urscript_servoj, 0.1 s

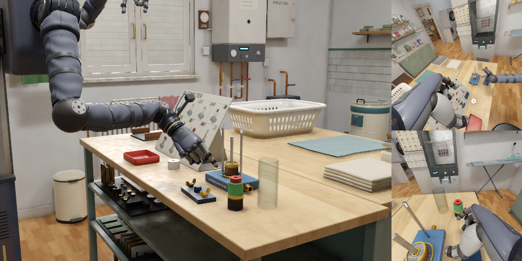R joints -14 34 -5 107 -21 -84 142, 419 -495 109, 60 -23 -76, -36 -93 0, 45, tips 15 6 124, 15 88 126, 6 44 74, -10 40 66, -21 39 60. L joints 95 28 -53 104 100 -85 40, 424 -7 593, -26 -23 -94, -67 75 0, 47, tips 15 -4 125, 15 -89 126, 6 -43 74, -10 -40 66, -21 -39 59. Torso joints 925. Camera -324 -1482 436, 56 81 -19, 82 -57 0
servoj([-0.2375, 0.6015, -0.0862, 1.8698, -0.3603, -1.4661, 2.4865]) # right
rq_move(135) # right
set_thumb([0.015, 0.006, 0.124]) # right
set_index([0.015, 0.088, 0.126]) # right
set_middle([0.006, 0.044, 0.074]) # right
set_ring([-0.010, 0.040, 0.066]) # right
set_little([-0.021, 0.039, 0.060]) # right
servoj([1.6545, 0.4948, -0.9260, 1.8224, 1.7427, -1.4880, 0.6904]) # left
rq_move(129) # left
set_thumb([0.015, -0.004, 0.125]) # left
set_index([0.015, -0.089, 0.126]) # left
set_middle([0.006, -0.043, 0.074]) # left
set_ring([-0.010, -0.040, 0.066]) # left
set_little([-0.021, -0.039, 0.059]) # left
set_torso([0.925])

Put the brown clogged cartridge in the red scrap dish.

servoj([-0.1895, 0.6239, -0.1426, 1.8675, -0.3313, -1.4030, 2.4177]) # right
rq_move(133) # right
set_middle([0.006, 0.044, 0.073]) # right
servoj([1.6575, 0.4934, -0.9253, 1.8201, 1.7443, -1.4898, 0.6913]) # left
set_index([0.015, -0.088, 0.126]) # left
set_ring([-0.010, -0.041, 0.066]) # left
set_little([-0.021, -0.040, 0.059]) # left
set_torso([0.923])
